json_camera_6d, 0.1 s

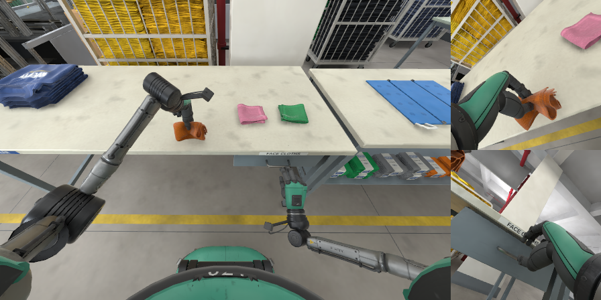R 233 100 611, 0 -52 85, 0 -85 -52, 29, tips 15 25 124, 24 69 125, 6 69 125, -10 40 66, -21 39 59. L -137 -100 563, 0 62 79, 6 79 -61, 6, tips 14 -29 125, 25 -50 126, 6 -51 126, -10 -43 56, -22 -42 51. Base. Head 0 45. Camera 1283, 0 -61 -79
{"right": {"position": [0.233, 0.100, 0.611], "rotation": [-1.000, -0.003, -0.002, 0.004, -0.852, -0.523], "gripper": 0.029, "thumb": [0.015, 0.025, 0.124], "index": [0.024, 0.069, 0.125], "middle": [0.006, 0.069, 0.125], "ring": [-0.010, 0.040, 0.066], "little": [-0.021, 0.039, 0.059]}, "left": {"position": [-0.137, -0.100, 0.563], "rotation": [0.998, -0.047, 0.041, 0.062, 0.787, -0.614], "gripper": 0.006, "thumb": [0.014, -0.029, 0.125], "index": [0.025, -0.050, 0.126], "middle": [0.006, -0.051, 0.126], "ring": [-0.010, -0.043, 0.056], "little": [-0.022, -0.042, 0.051]}, "base": [0.000, 0.000, 0.000], "head": [0.001, 0.779]}

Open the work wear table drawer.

{"right": {"position": [0.233, 0.102, 0.618], "rotation": [-1.000, -0.008, 0.002, 0.006, -0.842, -0.540], "gripper": 0.029, "thumb": [0.015, 0.025, 0.124], "index": [0.023, 0.069, 0.125], "middle": [0.006, 0.069, 0.125], "ring": [-0.010, 0.040, 0.066], "little": [-0.021, 0.039, 0.059]}, "left": {"position": [-0.137, -0.100, 0.563], "rotation": [0.998, -0.047, 0.040, 0.062, 0.787, -0.613], "gripper": 0.000, "thumb": [0.019, -0.067, 0.110], "index": [0.018, -0.032, 0.117], "middle": [0.004, -0.034, 0.116], "ring": [-0.010, -0.043, 0.056], "little": [-0.021, -0.041, 0.051]}, "base": [0.000, 0.000, 0.000], "head": [0.001, 0.778]}
